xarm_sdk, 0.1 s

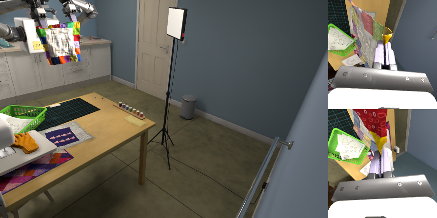R 542 -190 744, 49 1 -87, 87 0 49, 2. L 538 31 780, 50 0 -86, 86 1 50, 2. Base. Camera 2057 -851 946, -51 73 -46, 79 61 9
right.set_servo_cartesian([542.4, -189.7, 744.5, 150.7, -0.4, 90.4])
right.set_gripper_position(20)
left.set_servo_cartesian([538.5, 31.5, 780.2, 149.8, -0.1, 90.4])
left.set_gripper_position(16)
base.move(0.0, 0.0, 0.0)

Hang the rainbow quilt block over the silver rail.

right.set_servo_cartesian([542.5, -190.7, 743.1, 150.7, -0.1, 90.1])
right.set_gripper_position(0)
left.set_servo_cartesian([539.1, 33.3, 779.3, 149.9, -0.3, 90.4])
left.set_gripper_position(0)
base.move(31.2, 0.0, -0.1)
